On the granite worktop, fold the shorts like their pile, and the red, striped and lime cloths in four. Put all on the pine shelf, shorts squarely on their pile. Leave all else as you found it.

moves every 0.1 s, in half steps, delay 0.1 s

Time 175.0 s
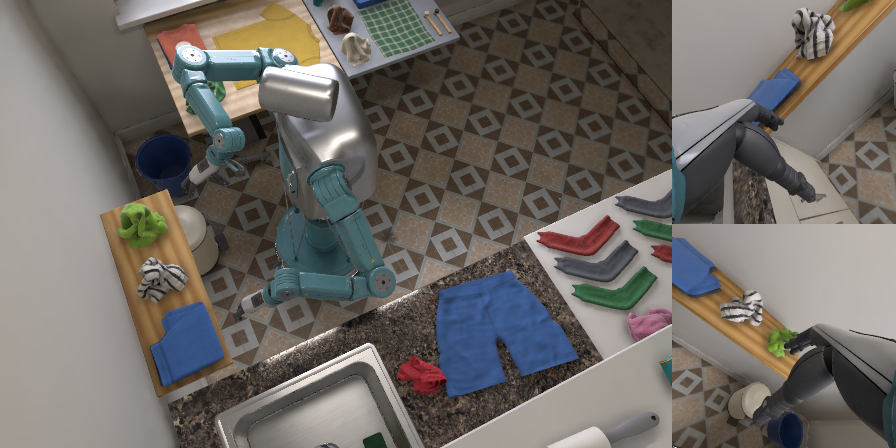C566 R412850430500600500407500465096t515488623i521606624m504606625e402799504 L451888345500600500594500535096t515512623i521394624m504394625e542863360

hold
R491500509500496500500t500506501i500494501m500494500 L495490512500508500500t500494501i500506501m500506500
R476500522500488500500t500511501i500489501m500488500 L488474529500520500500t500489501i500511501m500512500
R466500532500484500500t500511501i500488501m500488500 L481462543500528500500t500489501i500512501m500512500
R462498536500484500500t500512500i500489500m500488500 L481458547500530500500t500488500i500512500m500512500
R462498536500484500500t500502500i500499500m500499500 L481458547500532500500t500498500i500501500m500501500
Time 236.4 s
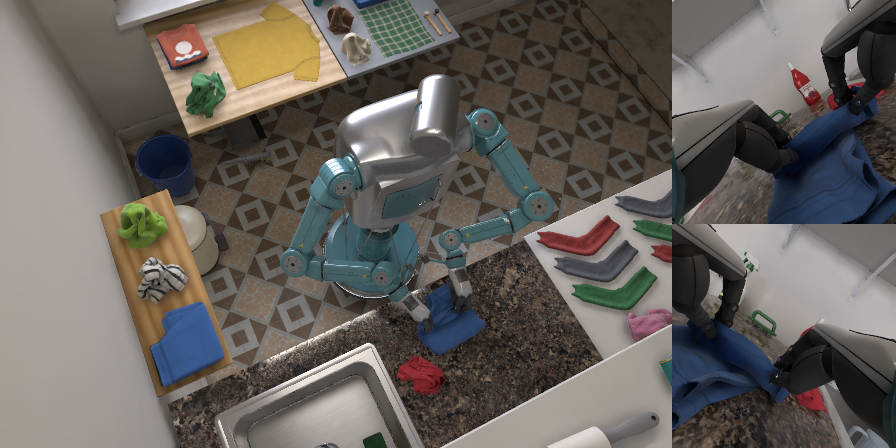C566 R584893333543582463546445431001t516535624i522552626m504551626e482882383 L610893347506582443468556576000t515466624i522451625m504452625e666851417

R500500500
hold
hold
R498506506494502494500 L498506506492500497500
R493512512487502489500 L493512514484498495500
R493518518483502487500 L491514517478498495500
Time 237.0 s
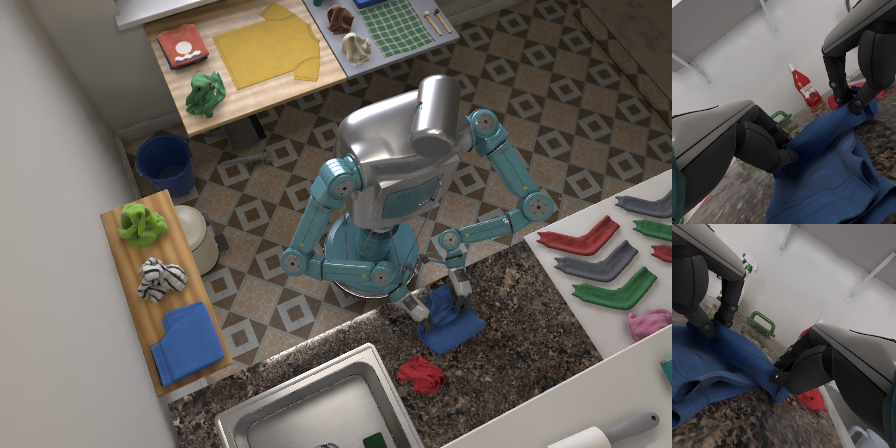C566 R584894334546579460543440433001t516535624i522552626m504551626e481885387 L609894348508579439468560573000t515466624i522451625m504452625e665853417

R493516516483502485500 L493512516478496495500
R493518516483502485500 L493516514478496495500
R493516516483502485500 L491516515480498493500
R491516515483504487500 L493514516480498493500e480520497
R493516514485502487500 L493514514480498495500
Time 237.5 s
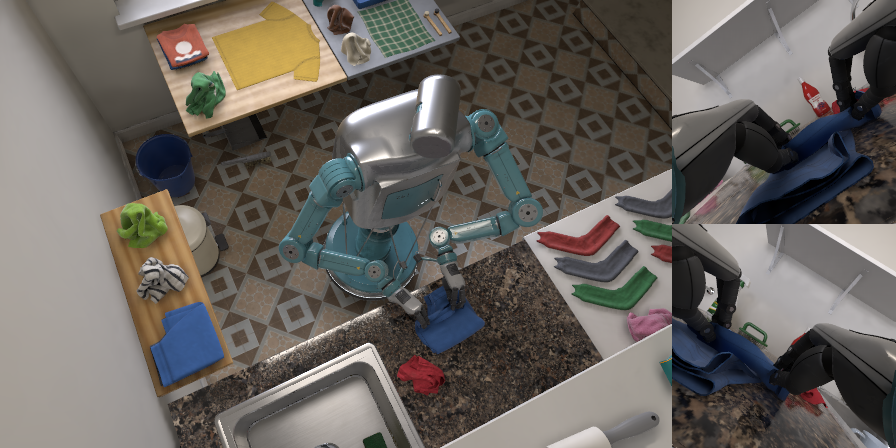C566 R583897338554567449535427441001t516536624i522552626m504551626e480891399 L607897351513567427470573562000t515466624i522451625m504452625e662859418

R495512510491502491500 L495510508486498497500
Ri495464478
R500500500498500500500
L500500500
hold
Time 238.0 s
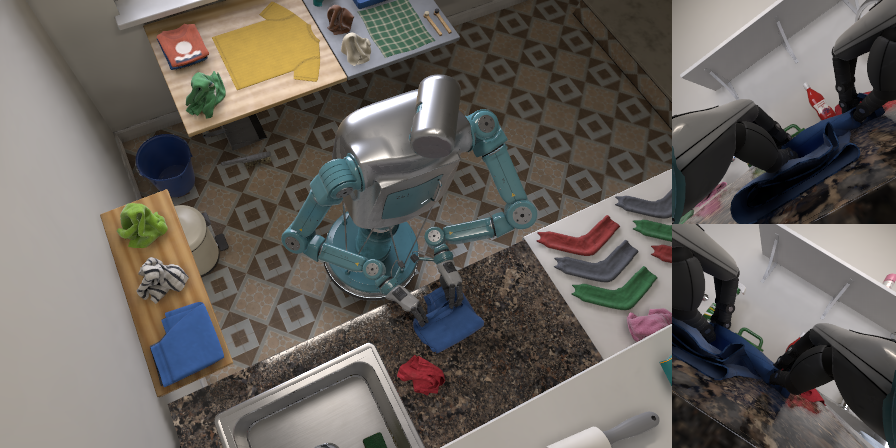C566 R582899339557561444531422446000t516536624i522552626m504551626e481896409 L607898352515561422471578555000t515466624i522451625m504452625e659862417

Rt505544475i496468482m501484490 Lt506456475i495529482m501514491
R500498500t502525489i498486493m500496495 L500498500502500500500t503474489i498512493m500501496
R500496500502500500500t499501498i499506498m500511498 L500496500t501498499i499491500m500487500
R500494500t499491500i500516500m500515499 L500494500t500507500i500481501m500484500
R500494498t499488501i500513499m501513500 L502494498t501510501i500484499m500484500
R500494500 L502494498502500500500t500510501i500489499m500491500
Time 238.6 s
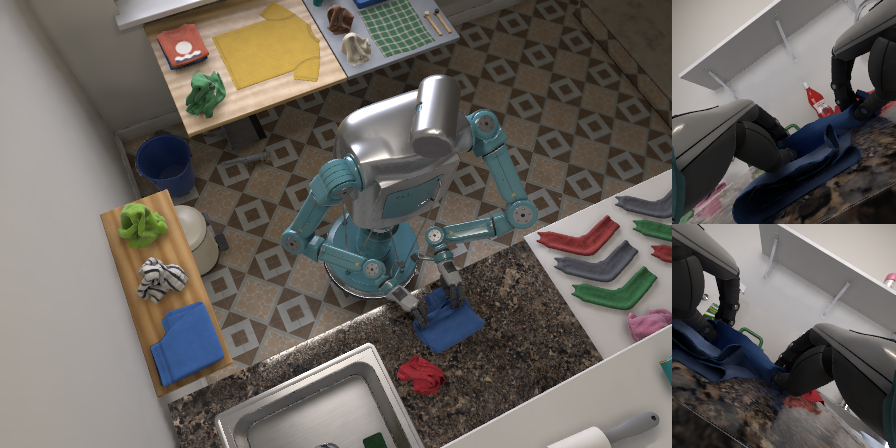C566 R582898339556561445531422445015t515533624i521563626m504563625e481895408 L607897352515562423471578556015t515467624i521437626m504438625e659861417

R500494500500500502500t500496500i500501499m500502500 L500494500t500504501i500498500m500498501
Rt501500500i500499500m500499500 L500494500t500501500i500501500
R500496500t500501500 L500494500t500499500i500502500
R502496500502500500500t500502500m499500500 L500494500502500500500m500501500
R500496500t500508498i500497499m500499499
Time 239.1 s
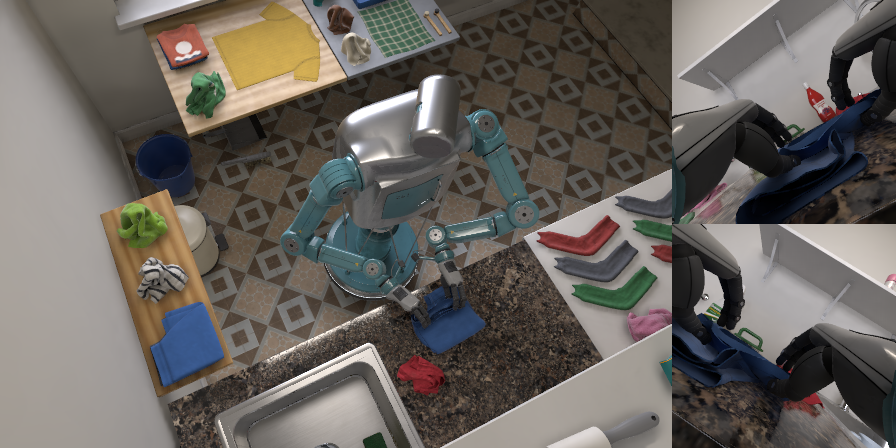C566 R582897339556562445531423445025t515527624i521567625m504567625e480895407 L607896352515562423471577557026t515474624i521433625m504433626e660861417

Rt501513497i500493498m500497499 L500498500
Rt501510498i500495499
Rt500504499
Rt500499500
Rt499497501i500501500
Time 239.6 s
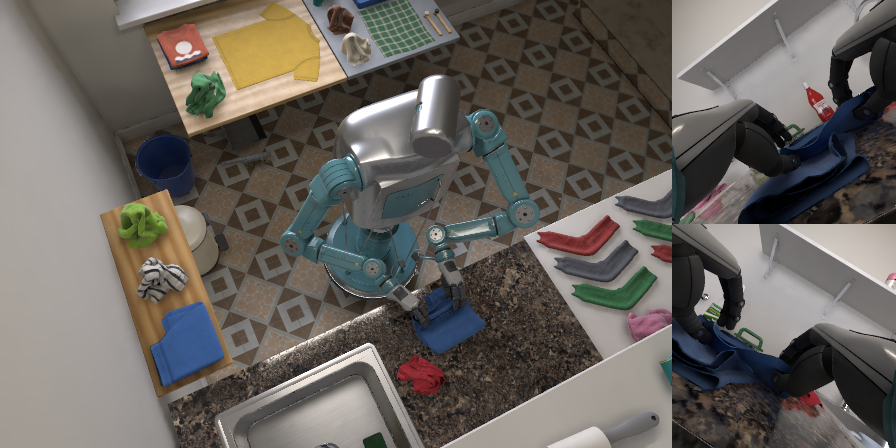C566 R582897339556562445531423444011t516537622i521561624m504564624e480894406 L607895352515563424471577557025t515473624i521433625m504434626e660860417

R500500504t499497502i500502501m500500501 L498500504
R495498514t500497501 L493500514
R491498521 L489500521
R488498523m500499500 L486498523500502500500
R488496523502498502500e480490505 L486496523
R488494523e478488501 L488494523500502502500e501516510
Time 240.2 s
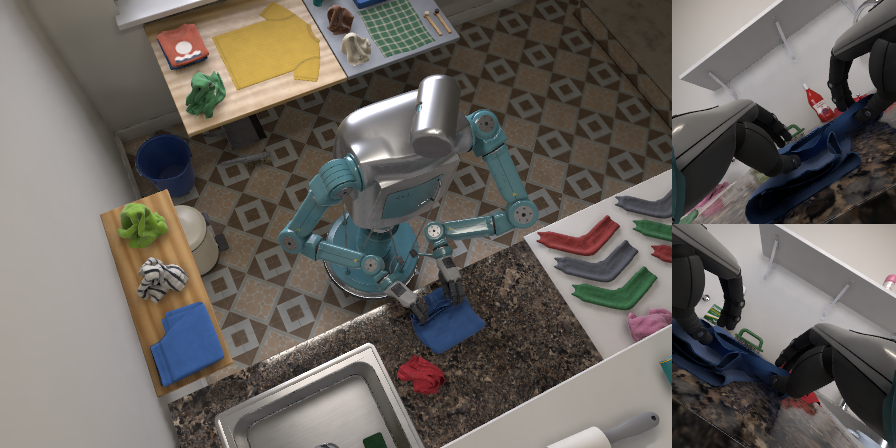C566 R580896342556562445531423444015t516533623i521563625m504564625e478894409 L605895356514563424471577558025t515473624i521433625m504434626e659861418

R489490519504498502500e478484493 L491490519504502502500e505514512
R491486511510498507500t500494501i500503500m500503500 L495486514512504503500
R492480503513498511500 L498480506518504505500
R496486502511498511500 L500486502514502505500
hold
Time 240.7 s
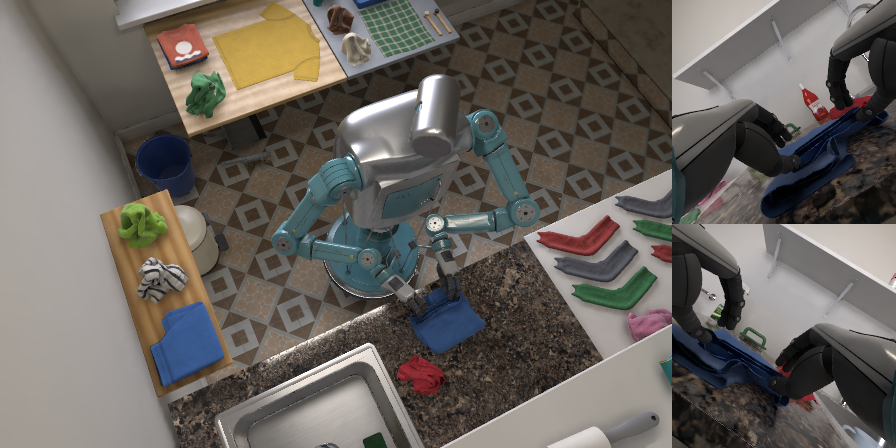C566 R577893346553569451537429440022t516528624i521566625m504566625e472888402 L603892360510570429471570565025t515473624i521433625m504434626e662862419

hold
hold
R502474496510500507500t500497500i500503500m500503500 L504478498512500503500t500504500i500497500m500496499
R502450494519498515500t500491500i500509500m500509500 L506456496524502508500t500509500i500491500m500490499
R504444494525498520500t500486500i500514500m500514500 L510446495530502508500t500514500i500486500m500486500
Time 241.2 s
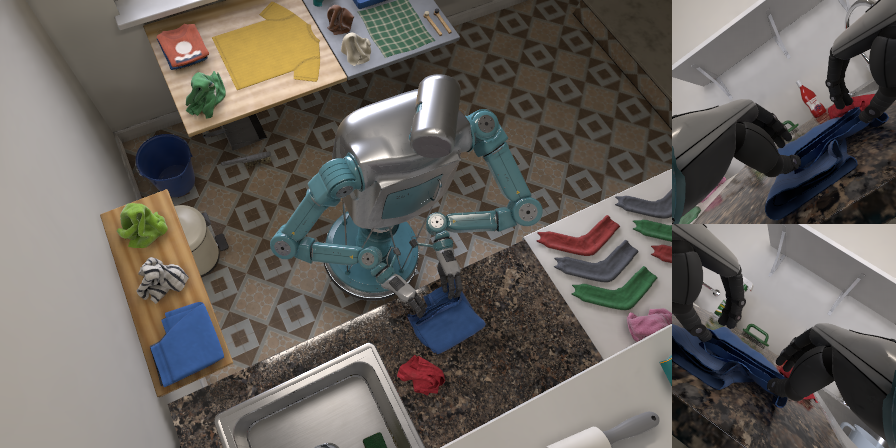C566 R577891347551572454539433437025t515527624i521567625m504567625e473887399 L603891361510572432470567567026t515474624i521433625m504433625e663861419

R504454496525498520500t500483500i500516500m500517500 L512454495532502508500t500517500i500483500m500483500e524456498
R506464494525498520500t500486500i500513500m500513500 L515466493532502508500t500513500i500487500m500487500e522460499
R511474487525498520500i500508500m500508500 L519476487530502508500e522466503
R520482469525498522500 L526484472530500508500e520470503
R531486454525498522500 L535486454530498508500e518468503
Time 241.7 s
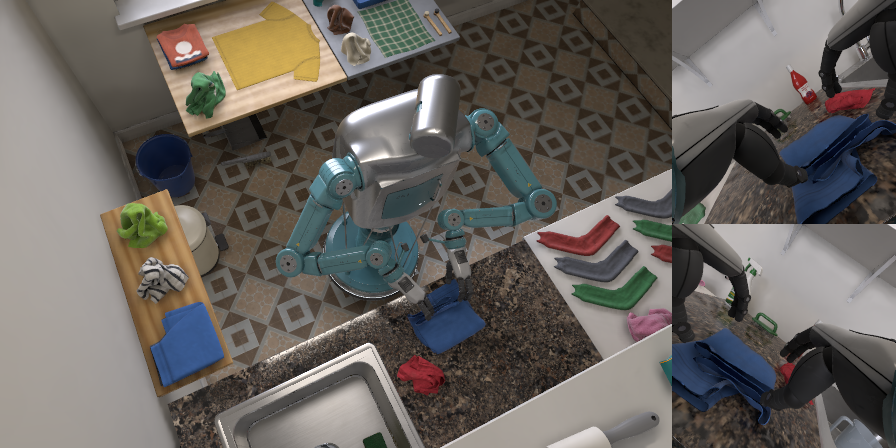C566 R579880345536590474551458425066t515506625i521587625m504587625e483877377 L607880359502590456467542584067t515494624i521412625m504412625e669849419

R540490441523498520500 L542488441530498508500e514470501
R547492433523498520500 L546492435530498508500e508470499
R547492433523500520500 L544494437530498508500
R544494435523500520500 L542494439529498510500
R542506439521500519500 L540506441528500508500
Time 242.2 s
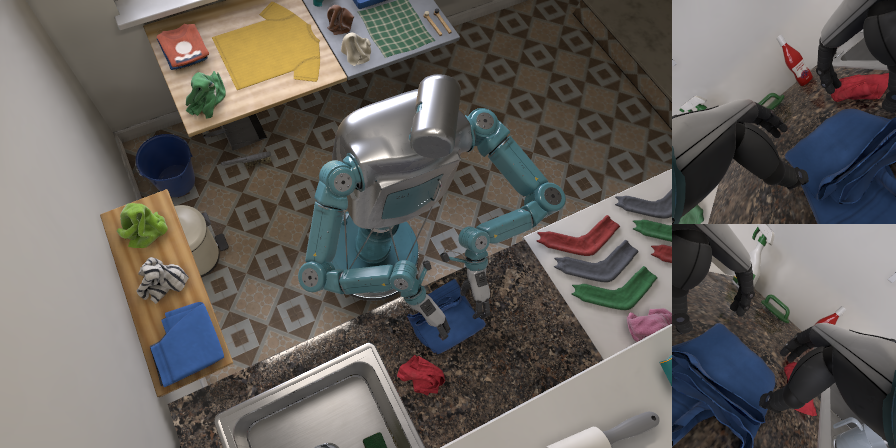C566 R589878330518598494557485419067t515506624i521588625m504588625e504867363 L617878345496598482463516592068t515494624i521412625m504412625e670842418

R542518439519500517500 L538518442524500508500
R540538445517500515500 L534538448522500505500
R533550454515500513500 L527550458520500505500
R518538473507500509500 L518538475512500503500
R505516488
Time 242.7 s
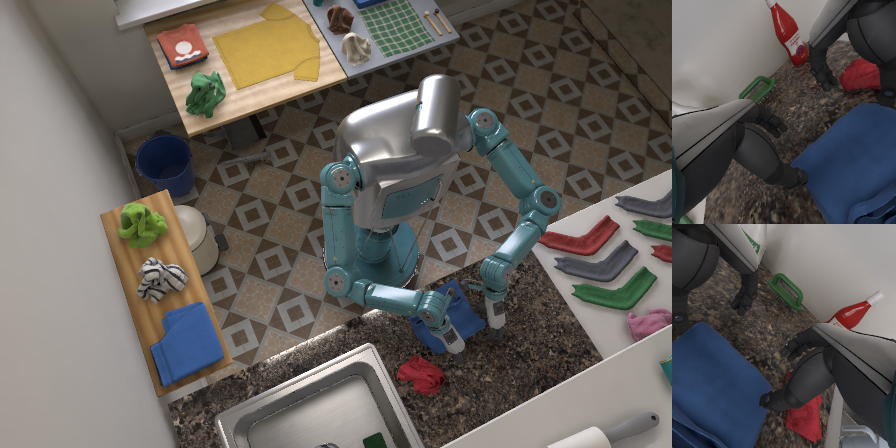C566 R598885317505599510559505419067t515506624i521588625m504588625e519862360 L625885333490599501463495593068t515494624i521412625m504412625e665842414

hold
R500502500500502500500
R500502500
R500500500
R498508504 L498508500502498500500
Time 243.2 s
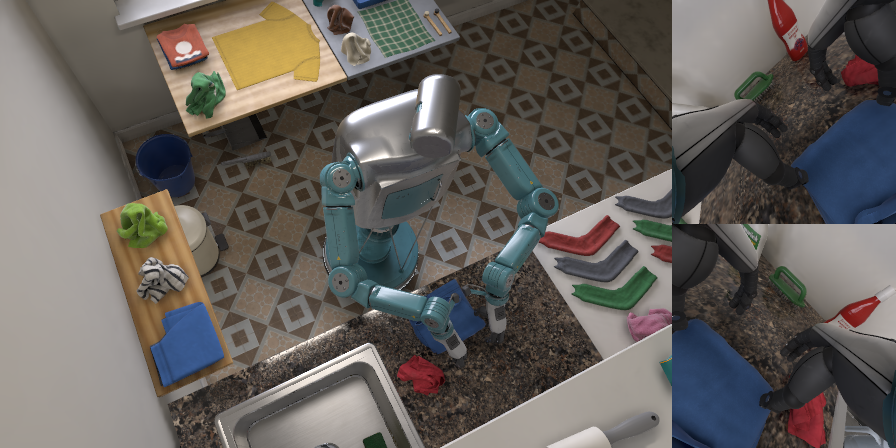C566 R598887316503599511558507419067t515506624i521588625m504588625e520861360 L626887332490599503463493593068t515494624i521412625m504412625e664843414

R497522508 L494524502
R497536510502502502500 L494536504502498502500
R499538508 L496540504502498502500e498514502
R500536506502502502500 L498536502
R500530504 L498530502
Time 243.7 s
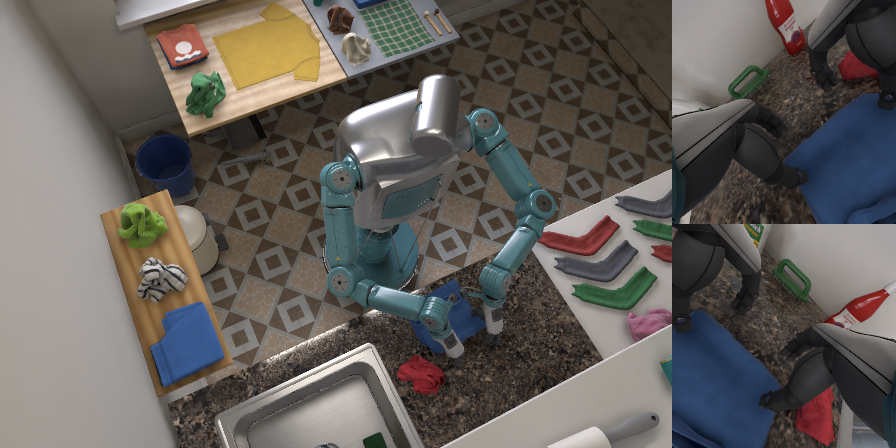C566 R598894318502599512557508418067t515506624i521588625m504588625e519865362 L625894333489599504461491592068t515494624i521412625m504412625e663846414

R500526500 L498526500
R500526500 L500524500500498500500
R500520500 L500520500
R500510500
hold
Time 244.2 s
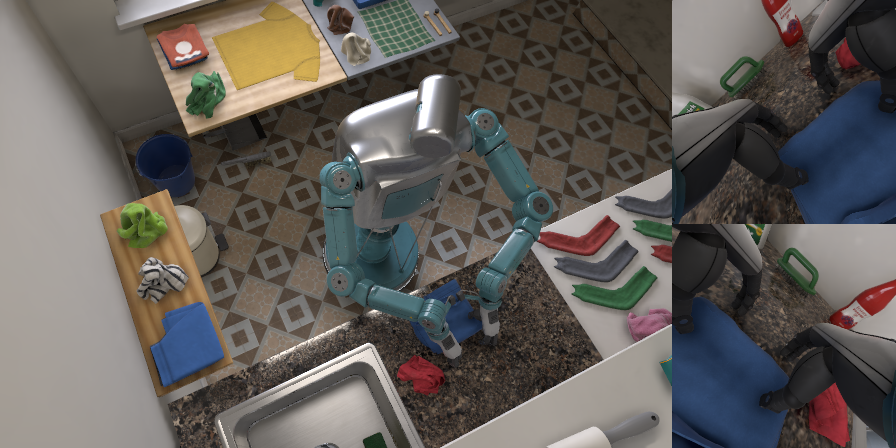C566 R598900318502599512557509418067t515506624i521588625m504588625e519867363 L625900333488599505461491592068t515494624i521412625m504412625e662849414

L500500500
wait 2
R500502500 L500502500
R500504500 L500506500
R500506500 L498508500
R500506502 L498508500
R500508502 L498506500
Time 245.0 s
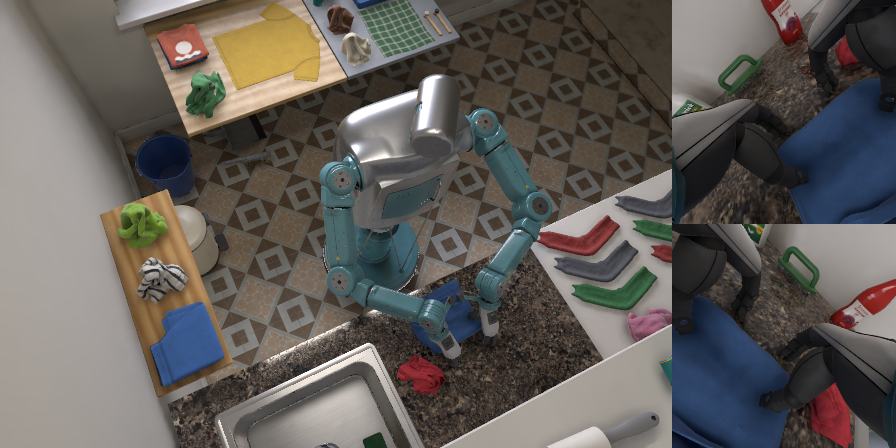C566 R598901318502599512557509418067t515506624i521588625m504588625e519868364 L625901333488599505461491591068t515494624i521412625m504412625e662850414

L500506500
R500504500 L500508502
R500504500
R500506500 Lm500500501
hold
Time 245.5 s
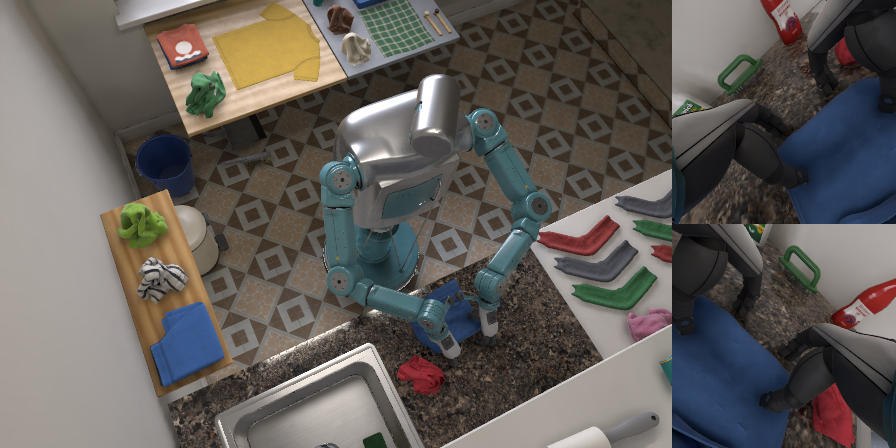C566 R598901318502599512557508418067t515506624i521588625m504588625e519868364 L625902333489599504461492592068t515494624i521412625m504412625e662850414

R500506500
L500508500
Lt500501500
Rm500501501 Lm500500501
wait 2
R498506502500500500500t500505500i500495500m500495501 L498508502t500495500i500506500m500505500
R498506504498500498500m500495500 L498508506500500500500
R498506506t500505500i500495500 L495508508498500500500t500495500i500506500
R496506506498502498500t500505500i500495500m500495500 L497506508498500500500t500495500i500505500m500505500
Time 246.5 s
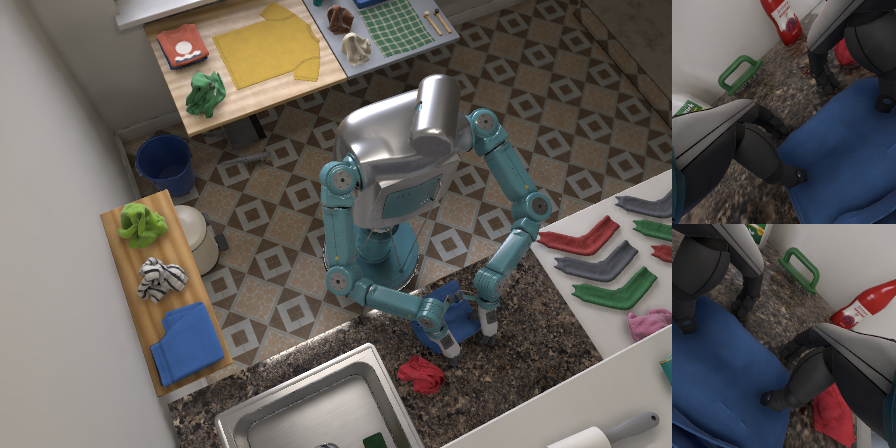C566 R598902319503599510557507418060t515509624i521583625m504584625e518869364 L624902333489599502461494592060t515491624i521418625m504416625e663850415

Ri500495500m500495500 L498506506498500500500t501495500i500505500m500505500
R498504504498500498500t500504500i500495500m500495500 L498506506t501496500i500505500m500505500
R498506506t500504500i500495500m500495500 L498506506t501495500i500505500m500505500
R498506506t500505500i500495500m500495500 L498506504i500505500m500505500
R498506504t500504500i500495500m500495500 L498506504t501496500i500505500m500505500
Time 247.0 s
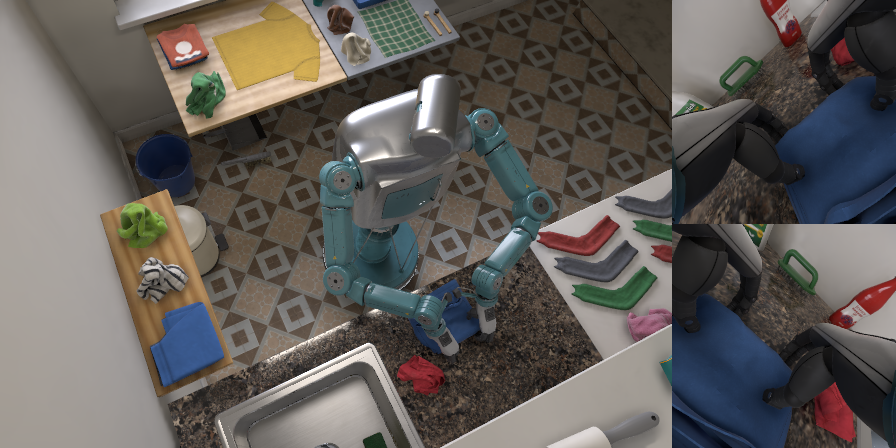C566 R597902320504599509557505418047t515514624i521575625m504576625e516870365 L623902335489599502461494592046t514486624i521426625m504424625e663851416

R498506504t501504500i500495500m500495500 L498506506t501496500i500504500m500505500
R498506504t501504500i500495500m500495500 L498506506t501495500i500504500m500504500
R496506504t501505500i500495500m500495500 L498506506i500504500m500504500
R496506506i500495500m500495500 L498508504t501496500i500504500m500504500
R498506506t501505500i500495500m500495500 L498508504t501496500i500505500m500504500
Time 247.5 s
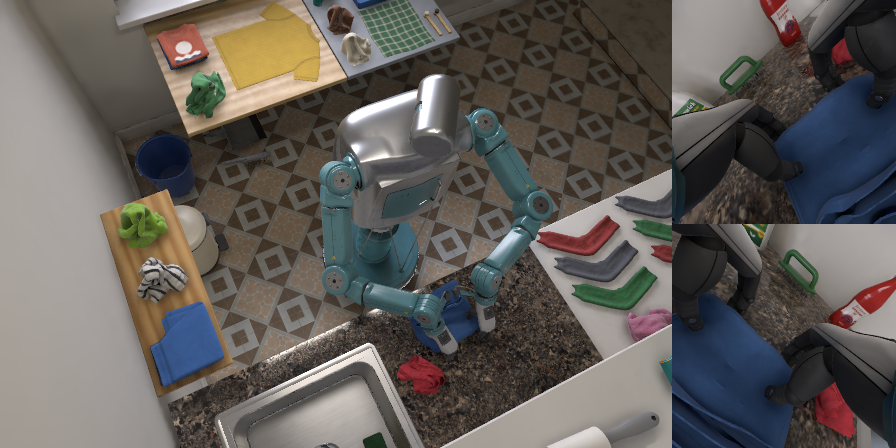C566 R596901321504599509557505418034t515519624i521568626m504568625e515871365 L623902336489599502461494592035t514481624i521432625m504431625e664851416

R498506504i500494500m500495500 L498508506t501496500i500505500m500504500
R498508504t501504500i500494500m500495500 L498508506t501496500i500505500m500505500
R498508506t501505500i500493500m500495500 L498508506t501496500i500506500m500505500
R498506506i500493499m500494499 L498508506t501496501i500506500m500505500
R496508506t501505500i500492499m500494499 L498508506t501496500i500507499m500505500
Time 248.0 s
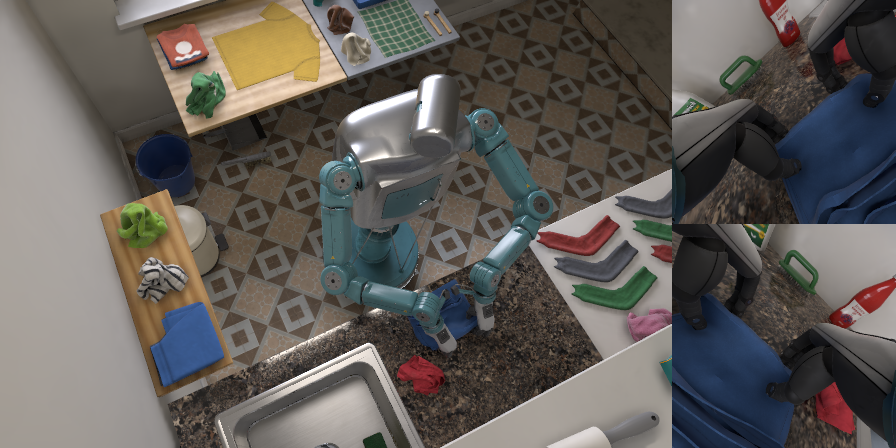C566 R596901323505599509557505418024t515523624i521561626m504562626e514871365 L622902337489599501461494592026t514478624i521437626m504437625e664851416

R496508506t500505500i500492499m500494500 L498508506t501494500i500508499m500505500
R496508506t500505500m500495500 L497510508t501493500i500507499m500505500
R496508504t500505500i500493499m500494499 L498508506i500506500m500505500
R496508504t500501500i500492499m500493499 L500508504t501493500i500506500m500506500
R498508502 Lt501493499i500507499m500506499
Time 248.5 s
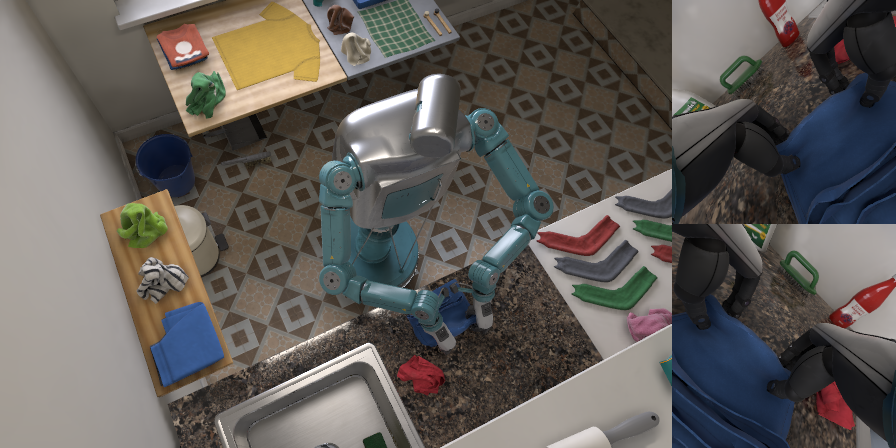C566 R595901324505599509557505418016t515525625i522555627m504556626e513872366 L621901338489599501461494592016t514474625i522443627m504442626e665851417

Ri499492498m500493499 Lt501497500m500507499
Rm500493499 Li499503499m500508499
Ri499497499m500493499 Lt501497499m500508499
Rt501513498i499492497m500495497 Lt501485497i499509497m500505497
Rt503532490i498480491m501490494 Lt503466488i498521491m501511493
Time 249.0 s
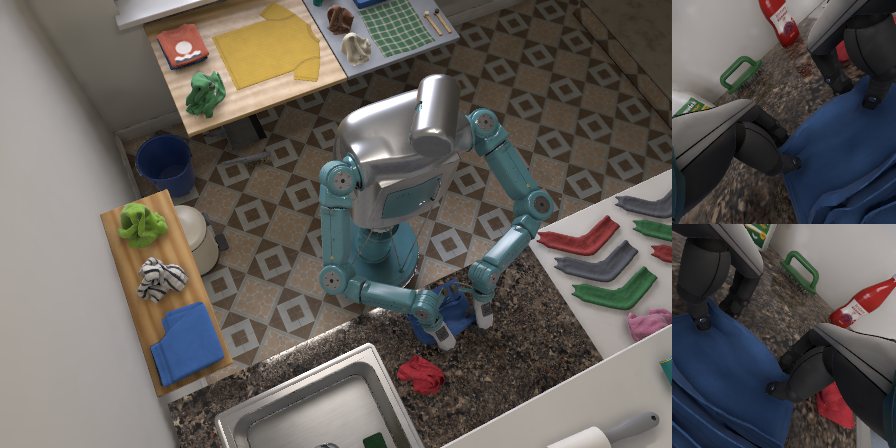C566 R595901324505599509557505418013t515523625i521551626m504551626e513872366 L621901338489599501461495592012t515474625i521446626m504448627e665851417

Rt506547479i496470483m502485490 Lt506452477i497531483m501516490
R498508498t506550474i496468480m502483490 Lt507453473i496532481m501516490
L504508502i497532480
R496500500t506550473m502483490 L502502504t506454473i496533480m500516490
R496492502t507551473i495469480m502482490 L502492506t506454473i496534480m500517490
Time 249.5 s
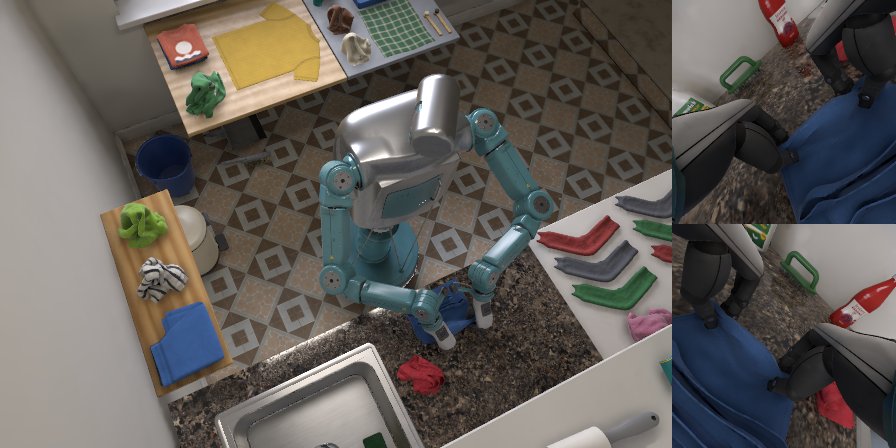C566 R595901324505599509557505418006t515526624i521547625m503549625e513872366 L621901338489599501461495592003t516467624i521448626m505450625e665851417

R496484502t507551473m502482490 L500484506t506453472
R496478504t507552472 L500478506i495534479m501518490
R496474504 L500476506t507452472i495534479
R496474504 L500476506
R496476504t506552472 L498476506
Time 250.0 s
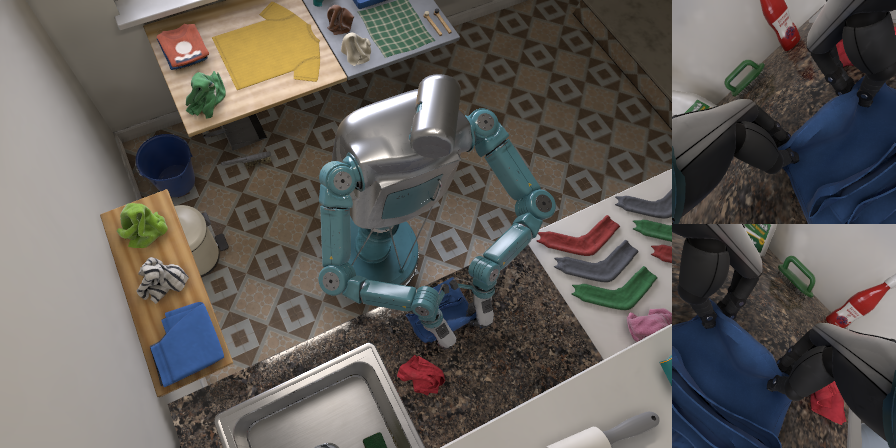C566 R594895325505599509556505418005t516527625i521547624m504548626e513870364 L621896340489599501461494592002t516467624i522449626m504451625e666849417

R496476506 L498476506m501518489
R496476506 L498476504
R498474504t507553471 L498476504
R498476504 L498476506
R498476504m502482488 L498476506
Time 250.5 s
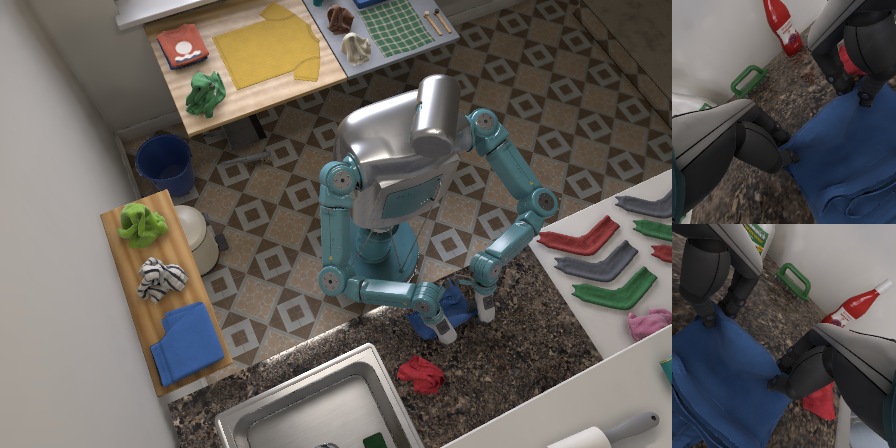C566 R593889327504600509556505418005t516527625i521547625m504548626e513868363 L620890341489599501461494592002t516467624i522449626m504451625e666847416

R498482504 L500484504
L500492502
hold
hold
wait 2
R498482502498500500500 L500482504498500498500
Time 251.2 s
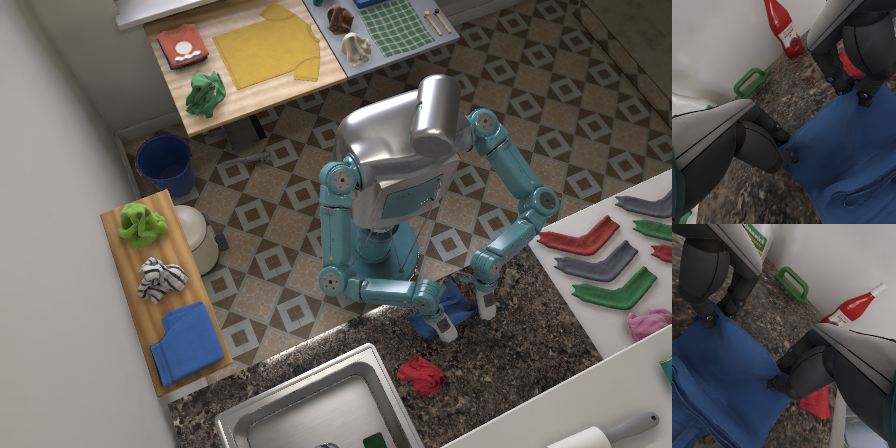C566 R593887327504599509556505418005t516527625i521547625m504548626e513867363 L620887342489599502461494592002t516467624i522449626m504451626e667846416

R498464504496500498500 L498464506494500498500
R498454506494502496500 L497452508492500497500e508474501
R497454508494502496500 L499454510494500498500e508472501
R499454508494500498500 L499454508494500496500
R499454508494500498500 L499454508494500496500
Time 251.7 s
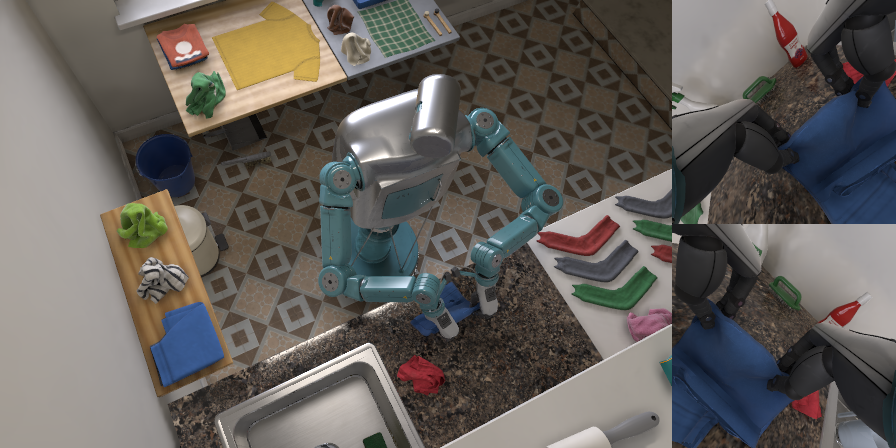C566 R593878329507600505556500417005t516527625i521547625m504548626e513864361 L619878343492600497461500592002t516467624i522449626m504451626e668840416

R501454508494502496500 L502454506494500498500
R501454508494502496500 L504454506492502497500
R503456510492504495500 L506454506490504495500
R505456512490506495500 L508456507490506495500
R509456515490508493500 L514456507490506495500
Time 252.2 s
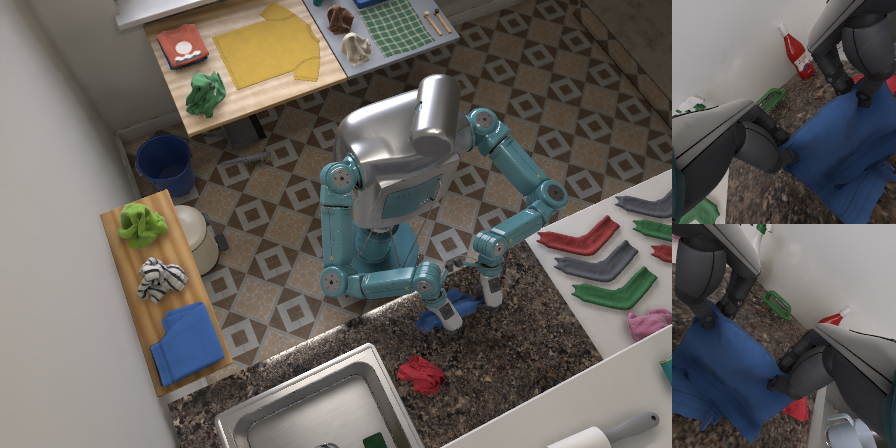C566 R593867330510599499554494416005t516527625i521547624m504548626e515861360 L620867344495599491462507592002t516467624i522449626m504451626e670836417

R513458515490508493500 L518458507488506497500
R517460517490510493500 L519460509488506497500
R521462517490510495500 L523462510488506495500e527480522
R521464519488510495500 L525462510488508495500
R523464520488510493500e526478496 L525464510488508495500
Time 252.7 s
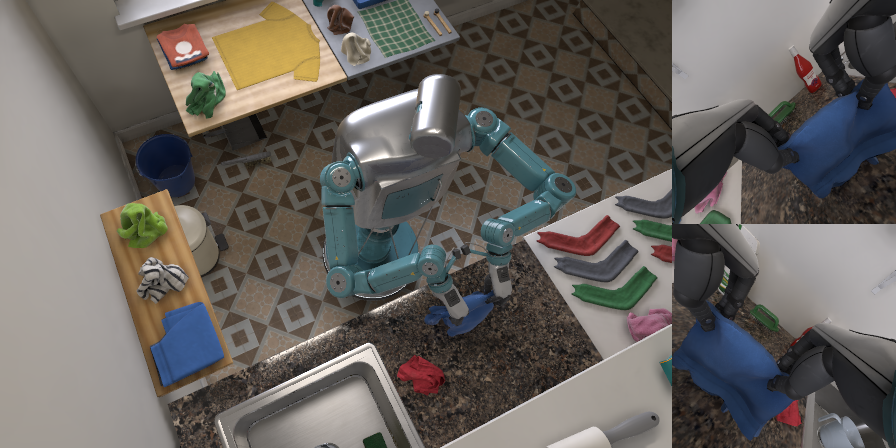C566 R598856334515598489546483413005t515528625i521547624m504548626e522857358 L625855346498598480468518593002t516467624i522449626m504451626e677831422

R525464520488510493500 L529464510488508497500
R527466518490510495500 L531466510488510497500
R529470520490510495500t507552471 L533472510490510497500
R533474520490510495500e536472498 L535474510490508497500t506452471i494535478
R535476520488512495500e530460496 L537474511488508497500
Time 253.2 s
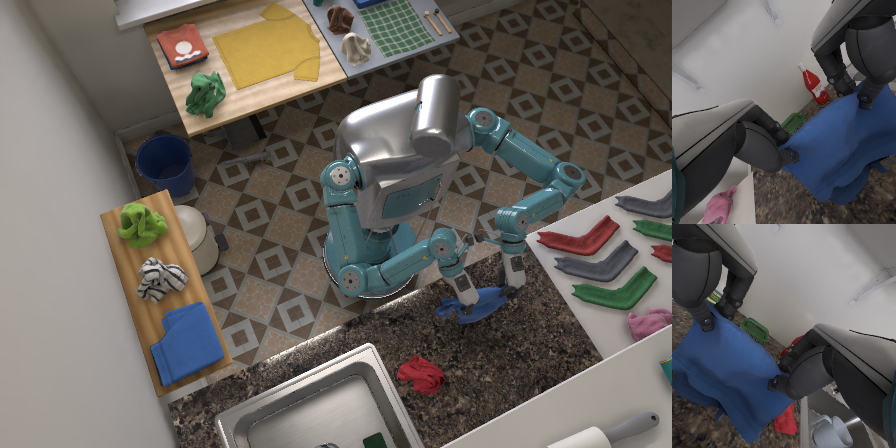C566 R604848338519596479538473411005t515528625i521547624m504548626e528852358 L632848348498596471476527593002t516467624i522449626m504451626e682830429

R533478518490510495500e526454496 L538476509490508497500
R521484513494506498500 L524486506494506500500
hold
hold
hold
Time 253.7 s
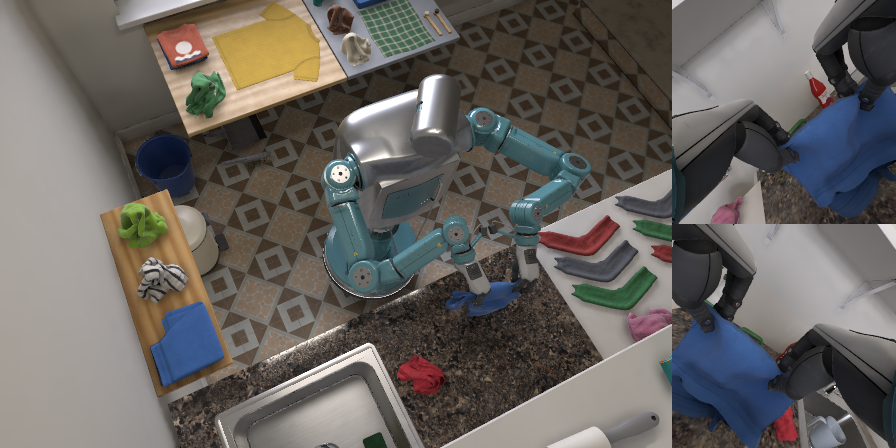C566 R610843342519594471531466411005t514528625i521546624m504548626e534844357 L639843350498594465481534592002t516467624i522449626m504451626e687830436

hold
B500500499
B502499494
B505497486
L500500498 B507494478
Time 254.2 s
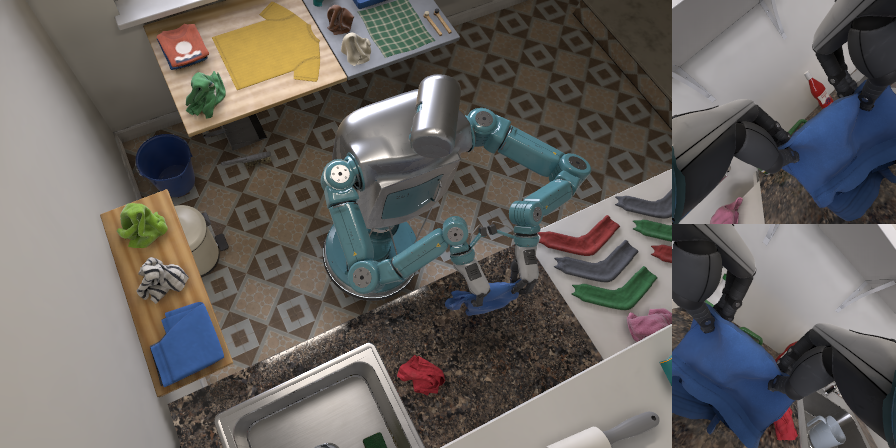C566 R609843342519594471530466411005t514528625i521546624m504548626e533844357 L638843349498594465482534592002t516467624i522449626m504451626e687830435

B509492470
B511491463
B514490456
B516488449
B517486443
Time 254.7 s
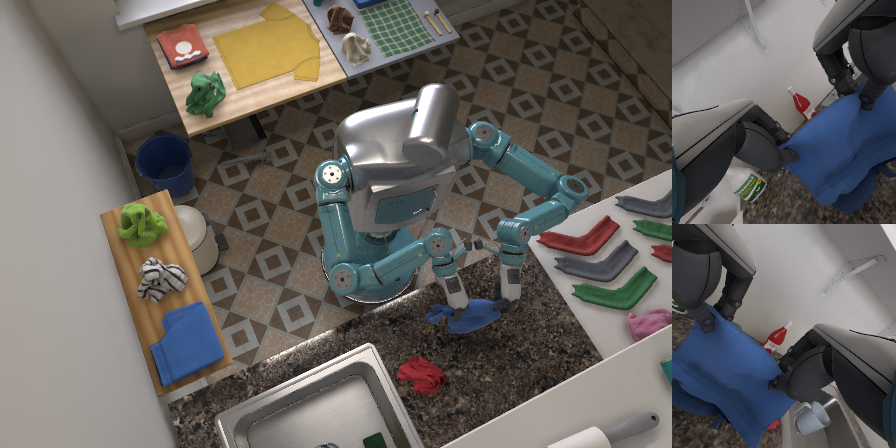C566 R589843328515594469518466408005t514528625i521546624m504548626e513845355 L619843332493594466495534594002t517467624i522449626m504451626e678830406

B519485438
L498498502498500500500 B520484433
B521482429
B523481425
B524481422
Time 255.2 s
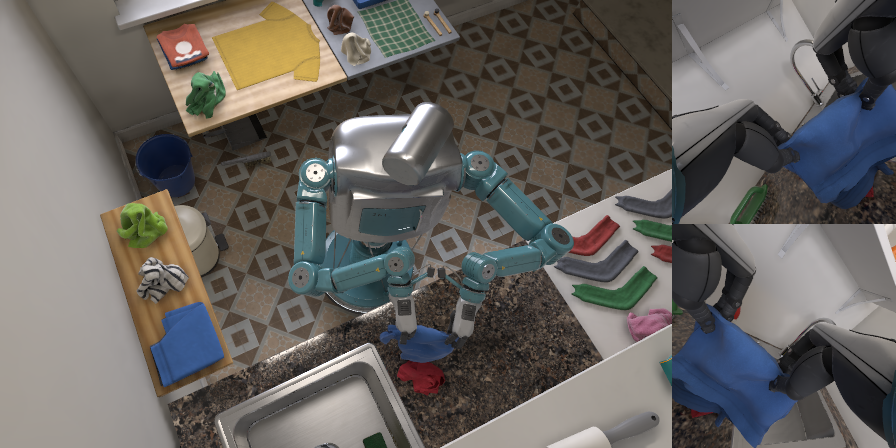C566 R549843312507594466494466406005t513528624i521546624m504549626e481845357 L579843309484594468518534592002t517467624i522449626m504452625e654830365

B524480419
B524479418
B524479417
B525479417
B525480417
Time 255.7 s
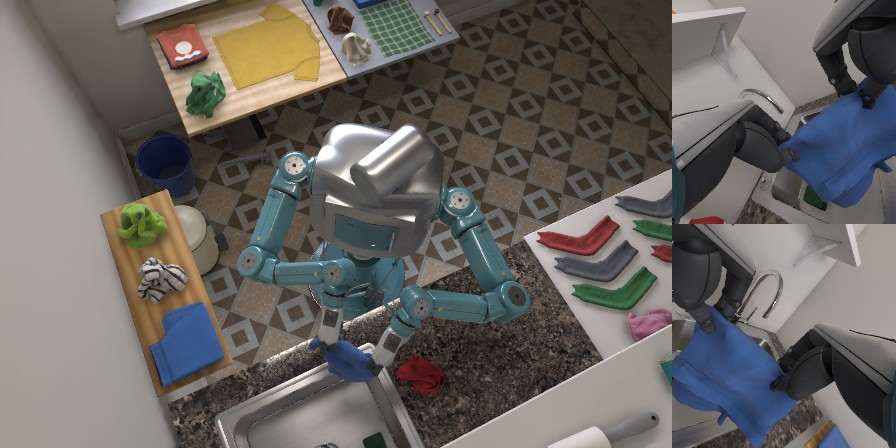C566 R496843307496594465465466412004t511528624i521546624m504549626e445845371 L523843295475594475546534582001t518467624i522449626m504452625e611830325

B524480419
Ri495471481 B523480421
B523481424
B522482428
B520483432
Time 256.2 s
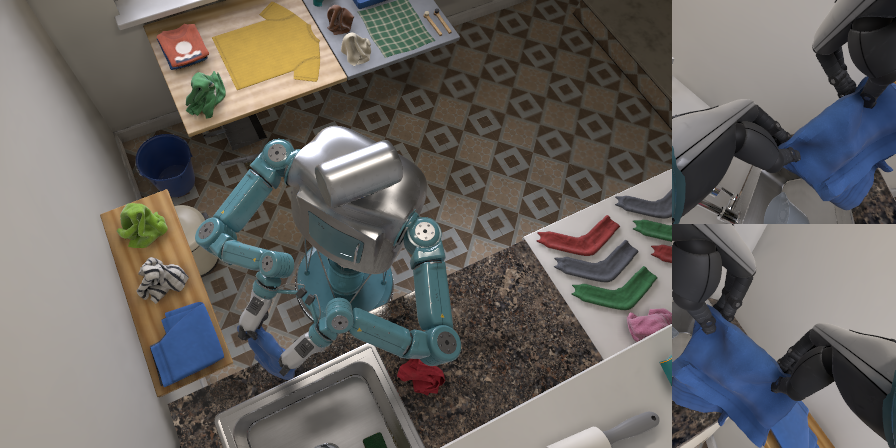C566 R446843318486594468441466427004t509528624i521545624m504550626e416845394 L468843298469594483568534565001t519467624i522449626m504453625e562830301

B519485437
B517486442
Rt513551472 B516488449
B514489455
B512491462
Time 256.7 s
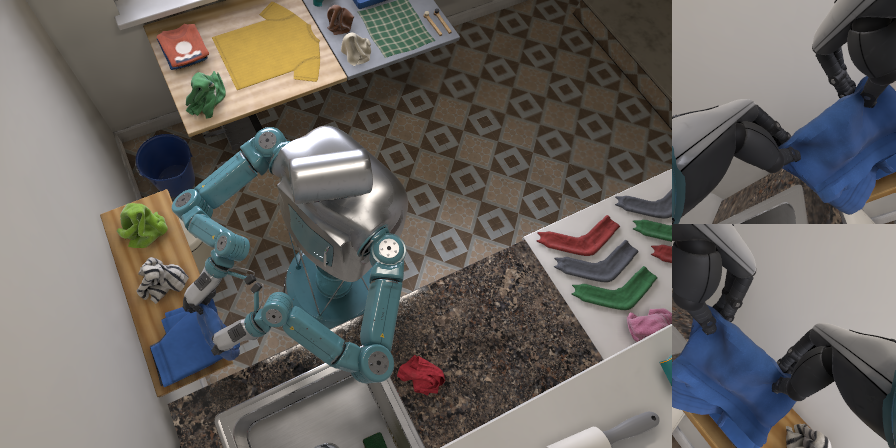C566 R412843336479594472426466441004t508529624i521544624m504550626e401845414 L429843311466594490581534548001t519467624i522449626m504453625e524830294

B509493469
B507495476
B505496484
B503498492
hold
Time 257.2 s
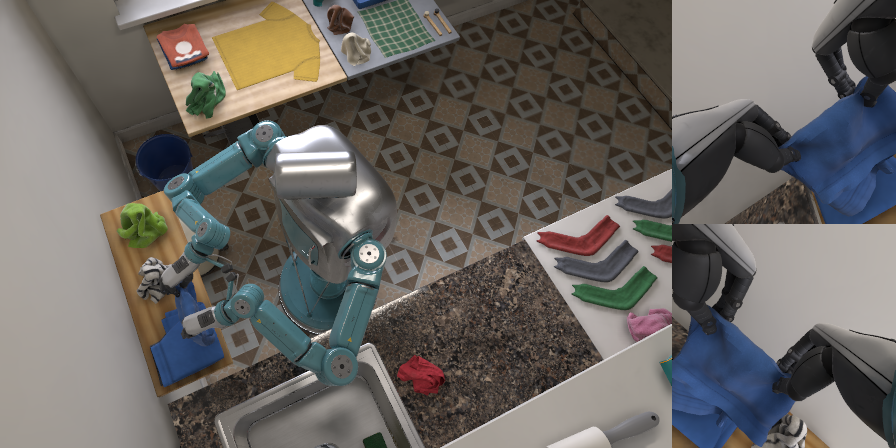C566 R399843345477594474421466449003t508529624i521544624m504550626e396845423 L414843320465594493585534540001t519467624i522449626m504453625e509830293

hold
hold
hold
hold
L500500500
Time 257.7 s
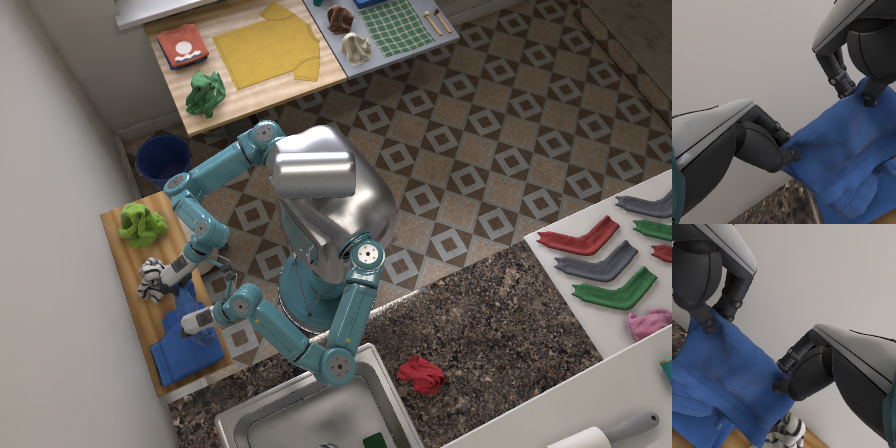C566 R399843345477594474421466449003t508529624i521544624m504550626e396845423 L414843320465594494585534540001t519467624i522449626m504453625e509830293

hold
hold
R500500500
hold
hold
